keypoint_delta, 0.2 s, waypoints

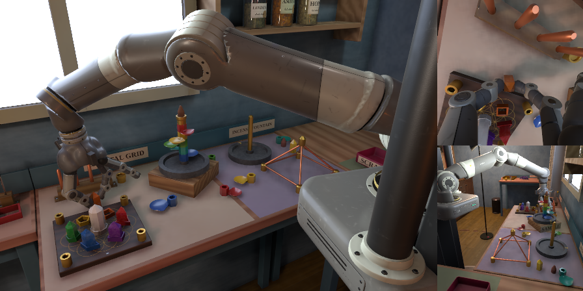R -340 480 730, 7 99 9, 62 -11 78, 16, tips 0 -23 176, 30 122 160, 0 16 177, -30 120 160. Camera 519, 0 42 91, 100 1 0

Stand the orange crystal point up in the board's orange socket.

R500500500508499510492501490t500501499i500502498m500498499r500502498
